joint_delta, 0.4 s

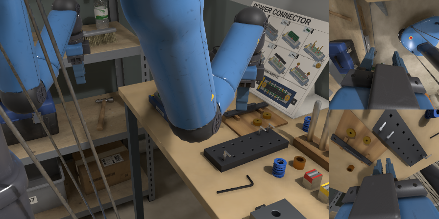R joints -13 16 99 0 -115 70, 509 -113 104, 1 1 -100, -83 -56 -1, 14. L joints 34 -9 129 0 -114 -69, 324 383 105, 9 6 -99, -56 -82 -10, 54. Torso joints 780. Base. Camera -201 -511 545, 62 60 -50, 69 -72 -2

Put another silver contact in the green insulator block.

R583489499506512875500 B500500500
